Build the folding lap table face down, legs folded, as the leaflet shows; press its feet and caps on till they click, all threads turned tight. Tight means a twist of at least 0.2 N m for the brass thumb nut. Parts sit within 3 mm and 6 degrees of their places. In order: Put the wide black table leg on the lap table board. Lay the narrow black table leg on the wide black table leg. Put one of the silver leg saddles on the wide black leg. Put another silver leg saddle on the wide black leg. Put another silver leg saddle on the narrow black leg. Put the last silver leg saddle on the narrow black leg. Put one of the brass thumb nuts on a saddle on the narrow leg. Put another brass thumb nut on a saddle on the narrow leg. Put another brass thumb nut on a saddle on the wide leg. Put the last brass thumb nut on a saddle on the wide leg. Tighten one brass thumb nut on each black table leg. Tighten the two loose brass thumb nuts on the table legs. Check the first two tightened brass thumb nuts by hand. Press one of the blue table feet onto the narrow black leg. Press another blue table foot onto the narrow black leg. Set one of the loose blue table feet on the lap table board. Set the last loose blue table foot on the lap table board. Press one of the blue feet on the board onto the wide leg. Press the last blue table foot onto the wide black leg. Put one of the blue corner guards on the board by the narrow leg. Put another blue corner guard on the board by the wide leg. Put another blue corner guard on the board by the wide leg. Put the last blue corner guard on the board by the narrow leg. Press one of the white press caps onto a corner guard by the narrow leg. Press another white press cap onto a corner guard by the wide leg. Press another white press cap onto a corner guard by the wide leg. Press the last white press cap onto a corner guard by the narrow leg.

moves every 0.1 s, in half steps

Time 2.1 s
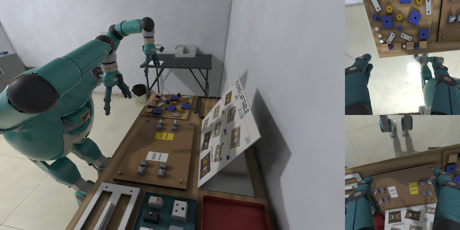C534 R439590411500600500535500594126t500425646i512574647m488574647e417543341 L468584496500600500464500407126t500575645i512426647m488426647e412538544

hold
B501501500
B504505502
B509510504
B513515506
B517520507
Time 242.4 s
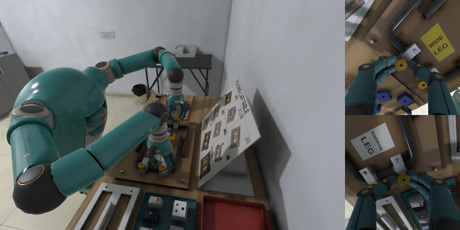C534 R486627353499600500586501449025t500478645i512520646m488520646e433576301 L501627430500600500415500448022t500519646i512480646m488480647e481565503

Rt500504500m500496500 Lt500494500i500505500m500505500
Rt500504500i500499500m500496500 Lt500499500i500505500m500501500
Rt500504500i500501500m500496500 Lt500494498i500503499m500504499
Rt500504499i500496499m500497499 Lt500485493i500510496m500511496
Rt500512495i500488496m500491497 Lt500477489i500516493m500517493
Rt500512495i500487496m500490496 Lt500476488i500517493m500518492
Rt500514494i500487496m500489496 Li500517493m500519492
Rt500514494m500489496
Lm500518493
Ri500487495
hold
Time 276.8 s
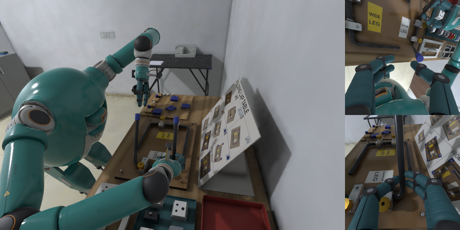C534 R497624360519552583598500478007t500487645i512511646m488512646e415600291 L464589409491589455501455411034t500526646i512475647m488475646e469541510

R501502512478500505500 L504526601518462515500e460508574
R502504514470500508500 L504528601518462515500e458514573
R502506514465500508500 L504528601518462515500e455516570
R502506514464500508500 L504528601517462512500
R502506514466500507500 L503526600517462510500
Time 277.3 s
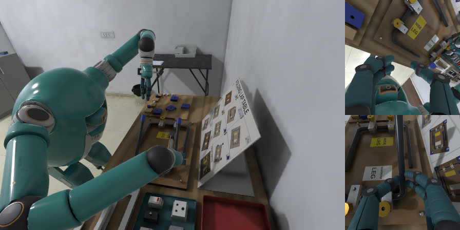C534 R498626363515574566598500478007t500487645i512511646m488511646e422592293 L465597436493594466539471412034t500526646i512475647m488475646e457545530

R503508512466500507500 L504528603517460510500
R502510510465500508500 L504528601517460510500
R501510512465500508500 L504528601516460509500
R502510510466500507500 L504528601516460507500
R502512510466500507500 L504528603516460507500
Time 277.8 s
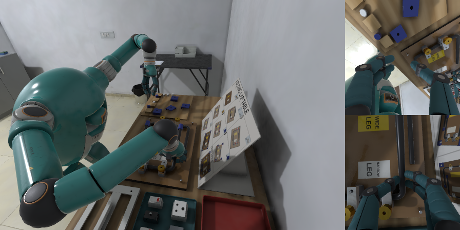C534 R499629366509591540598500478007t500487645i512511646m488511646e433586300 L467604464496597478570487430034t500526646i512475647m488475646e441553546

R502512510464500508500 L502526602517458506500
R501514507464500508500 L503528600516458503500
R501514507465500508500 L504528601516460503500
R502512505468500507500e538482542 L504526603514460502500e434530525
R501508503476500504500e527484532 L504526601514458502500
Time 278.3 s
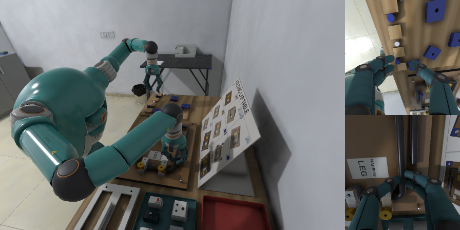C534 R499633367502600508598500478007t500487645i512511646m488511646e444582311 L468612492498599490592498461034t500526646i512475647m488475646e422561555

R499504502483500503500 L502528596515460500500
R500504500 L501536589513464500500
L502540573512470499500
L502538545507480499500
L502532519
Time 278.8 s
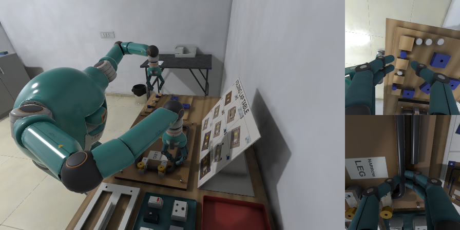C534 R499634367500600501597500478007t500487645i512511645m488511646e446581314 L469621513500600499600500490034t500526646i512475647m488475646e409564557

L502518505503498499500
hold
hold
hold
hold
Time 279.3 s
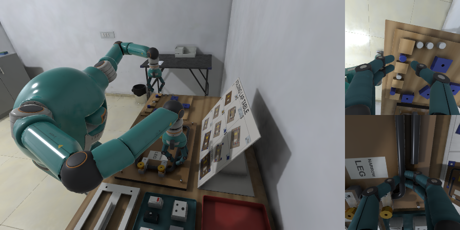C534 R499634367500600501598500478007t500487645i512511645m488511646e446581314 L469624513500600500600500491034t500526646i512475647m488475646e409564557

R500500500500498500500 L499512497e502508501
R502500501500496500500 L500524496
L500532496
L499534497
L498530499
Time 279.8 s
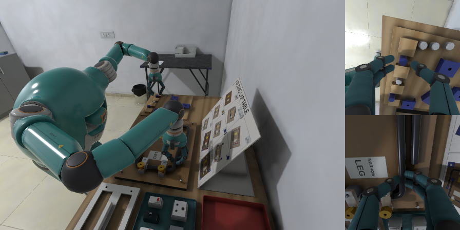C534 R499634367500600501598500479007t500487645i512511646m488511646e447581314 L469631512500600500600500491034t500526646i512475647m488475646e409565557

L500524500
L500514500
hold
hold
Rt500516492i500488495m500487494 Lt500495500i500504500m500503500
Rt500506498i500496499m500495498 Li500505500m500504500
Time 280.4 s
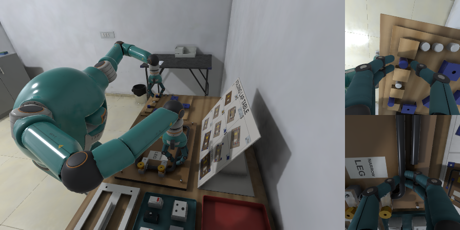C534 R499634367500600501598500479007t500487645i512512646m488511646e447581314 L469633512500600500600500491033t500525646i512475647m488475646e410564557

Rt500499500i500501500m500501500 Lt500495500
Rt500498500i500502500m500502500 Lt500495500i500505500m500504500
Rt500497500i500503500m500503500 Lt500495500i500505500m500504500
Rt500496500i500504500m500504500 Lt500495500i500505500m500504500
Rt500492500i500508500m500508500 Lt500495500i500505500m500504500
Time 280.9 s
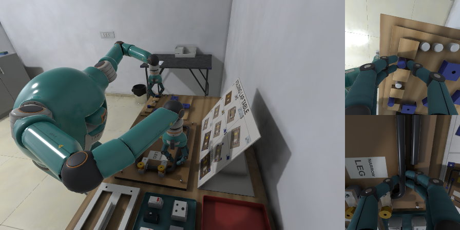C534 R499634368500600501598500479015t500483645i512515646m488515646e447581314 L469633512500600500600500491018t500517646i512483647m488481646e410564557

Lt500495500i500505500m500504500
Rt500496500 Lt500495500i500505500m500499500
Ri500502501 Lt500498499i500501499m500501499
Lt500495497i500504498m500504498
Lt500492496i500507497m500507498
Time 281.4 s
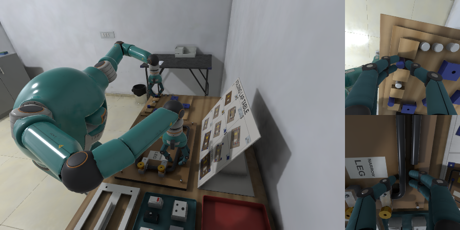C534 R499634368500600501598500480028t500477645i512522647m488521646e447581314 L469633512500600500600500491013t500514645i512485647m488481646e410564557

Lt500491496i500508497m500508498
Li500508497
Lt500493497i500508497
Lt500496499i500506498m500506499
Lm500506498
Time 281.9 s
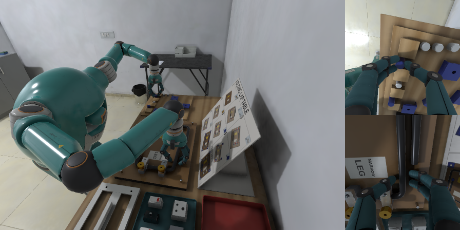C534 R499634368500600501598500480028t500477645i512522647m488521646e447581314 L469633512500600500600500491011t500512645i512486646m488482647e410564557

R500498500
R500478500
R498456499
R494436493
R485426484
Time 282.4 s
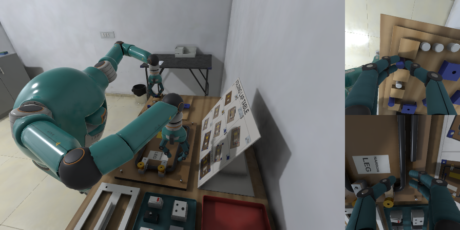C534 R499626367500600501598500479028t500477645i512522647m488522646e446577314 L469633512500600500600500491012t500513645i512486646m488482646e410564557

R468426468
R454432452
R442440440e445464446
R435446435497500501500e435464444
R430450431
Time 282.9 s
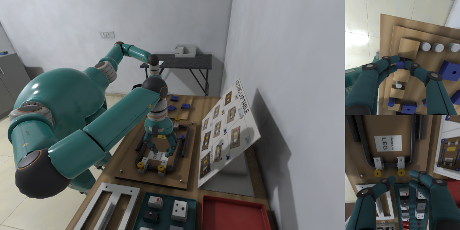C534 R486608354501600500598499479028t500477645i512522647m488522646e434568302 L469633512500600500600500491012t500513645i512486646m488482646e410565557

R430450431 Li500505498
R431454429 Lm500505499
R432450432 Lt500494498i500506498
R432450432 Lt500493497m500506498
R432450432 Lt500492497i500507498m500507498
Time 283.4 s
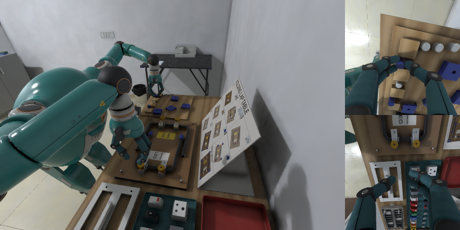C534 R467594336501600500598499479028t500477645i512522647m488522646e412561290 L469633512500600500600500491011t500513645i512486646m488482646e410564557

R432452432 Lt500495498i500505498m500505498
R439454437499500502500 Lt500496498
R452464452
R470478469
R487490485
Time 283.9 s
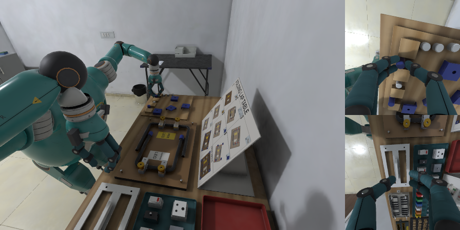C534 R452584321501600500598499480028t500477645i512522647m488522646e394557286 L469633512500600500600500491012t500513645i512486646m488483646e410564557

hold
R500500500
hold
L500496500
L500478500
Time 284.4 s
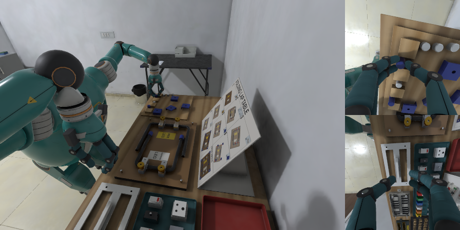C534 R452583321500600500598500480028t500477645i512522647m488522646e393557286 L469632512500600500600500491011t500513645i512486646m488483646e410564557

L502456496
L502438481
L504434462e532498497
L511452432e561490493
L516474408t500493498i500506499m500505499
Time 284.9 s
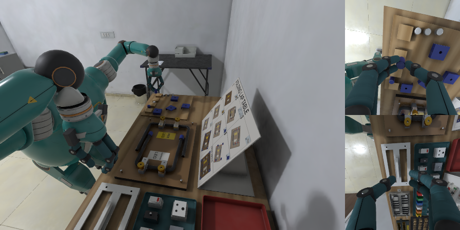C534 R452583321500600500598500480028t500477645i512522647m488522646e394557286 L470618502500600500600500491011t500513645i512486646m488483646e416563557

L518490394t500494498i500505499m500504499
L518498389t500495498
L516502388i500505498
L518500389498500499500
L518500389e599468429
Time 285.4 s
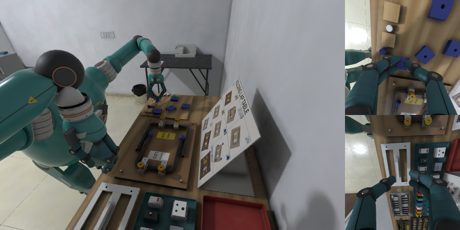C534 R452583321500600500598500480028t500477645i512522647m488522646e394557286 L474618473500600501600500491011t500513645i512486646m488483646e445555544

L515500390t500493497i500506497m500505498e590466418
L515500390t500494498i500505498m500505499
L517500391t500493498i500506498
L518500389t500495498i500504498m500504499
L515500390t500494498
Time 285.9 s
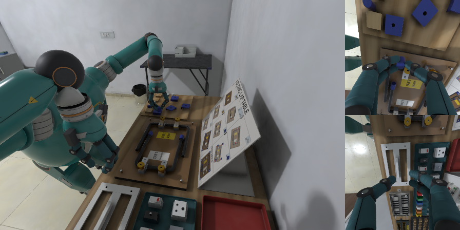C534 R452583321500600500598500480028t500477645i512522647m488522646e394557286 L478618443500600501600500491011t500513645i512486646m488483646e468548519

L515500390t500495498e549488397
L515500390e540490397
L517498391e534498397
L517500391t500493497i500506498m500505498e526500395
L515500390t500492497m500506498e518502394
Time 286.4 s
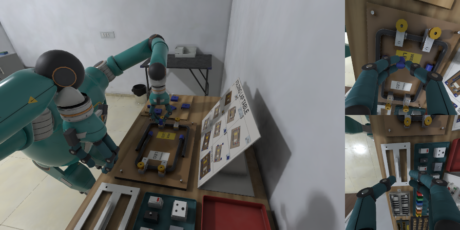C534 R452583321500600500598500480028t500477645i512522647m488522646e394557286 L483618413500600501600501491011t500513645i512486646m488483646e478547490

L515500390i500507498e511506395
L514500392e505512399
L516500393e497514395
L515504395e491518399
L514510403498500499500e486522406
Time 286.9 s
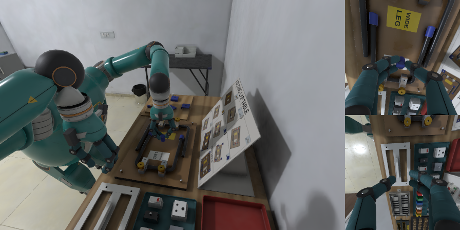C534 R452583321500600500598500480028t500477645i512522647m488522646e394557286 L486618384500600501600501491011t500513645i512487646m488483646e479550461

L511530428
L507546455
L505552480
L502550495t500495498i500504499m500504499
L500538500
